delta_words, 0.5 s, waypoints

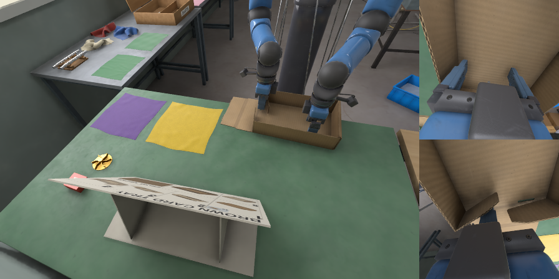R 169 552 629, 0 100 0, -37 0 -93, 0. L 326 563 500, 1 100 0, 36 0 93, 94. Base. Camera 578, -7 76 64, 100 9 0

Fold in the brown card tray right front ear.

R right 43 down 4 tipaway 0 open 1 L down 12 away 1 tipaway 0 open 1 B500500500
